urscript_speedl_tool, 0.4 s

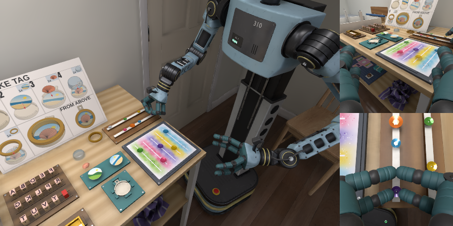R -72 651 719, -44 79 -42, -69 0 72, 0, tips 19 -7 108, 19 7 108, -19 11 109, -19 -11 109. L 189 576 445, -99 7 10, 10 2 99, 112, tips 19 66 131, 19 -66 131, -19 -66 131, -19 66 131. Base. Camera 1500, 3 66 75, 100 -4 0

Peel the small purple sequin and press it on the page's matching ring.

speedl(in_tool([0.044, -0.038, -0.002, 0.04, -0.02, -0.07]), a=5) # right
rq_move(255) # right
set_thumb([0.000, 0.000, 0.000]) # right
set_index([0.000, 0.001, 0.002]) # right
set_middle([0.000, 0.005, 0.003]) # right
set_ring([0.000, -0.005, 0.002]) # right
speedl(in_tool([0.000, 0.000, 0.000, 0.00, 0.00, 0.00]), a=5) # left
rq_move(0) # left
set_thumb([0.000, 0.000, 0.000]) # left
set_index([0.000, 0.000, 0.000]) # left
set_middle([0.000, 0.000, 0.000]) # left
set_ring([0.000, 0.000, 0.000]) # left
set_base([0.000, 0.000, 0.000])
